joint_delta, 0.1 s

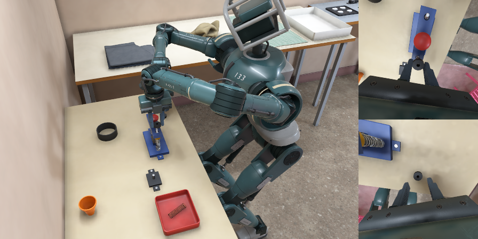R joints 99 43 -93 119 -83 90 -127, 379 -142 869, -1 0 -100, 39 -92 0, 46. L joints 124 22 -113 93 122 -81 150, 452 73 956, -1 0 -100, -100 2 1, 28. Torso joints 267. Base. Camera 614 945 1691, -21 -74 -63, -96 28 -1

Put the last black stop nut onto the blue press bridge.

R498500499500497498500497 L498496501495499500500492 B500500500
